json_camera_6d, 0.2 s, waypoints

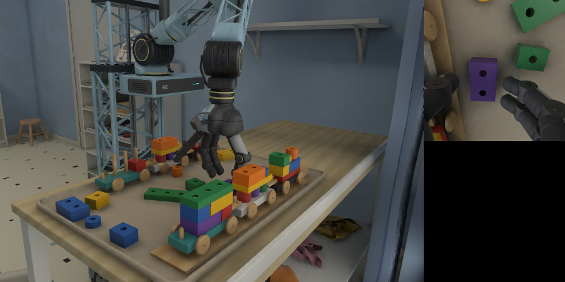R 17 77 825, -3 96 26, -74 -20 64, 56, tips 0 -59 176, 30 124 157, 0 21 178, -30 20 179. Base. Camera 357, 2 -97 -26
{"arm": {"position": [0.017, 0.077, 0.825], "rotation": [-0.668, 0.177, -0.723, -0.744, -0.200, 0.638], "gripper": 0.056, "thumb": [0.000, -0.059, 0.176], "index": [0.030, 0.124, 0.157], "middle": [0.000, 0.021, 0.178], "ring": [-0.030, 0.020, 0.179]}, "base": [0.000, 0.000, 0.000]}

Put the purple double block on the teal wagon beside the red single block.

{"arm": {"position": [0.017, 0.097, 0.830], "rotation": [-0.665, 0.176, -0.726, -0.746, -0.196, 0.636], "gripper": 0.056, "thumb": [0.000, -0.059, 0.176], "index": [0.030, 0.125, 0.157], "middle": [0.000, 0.021, 0.179], "ring": [-0.030, 0.020, 0.179]}, "base": [0.000, 0.000, 0.000]}
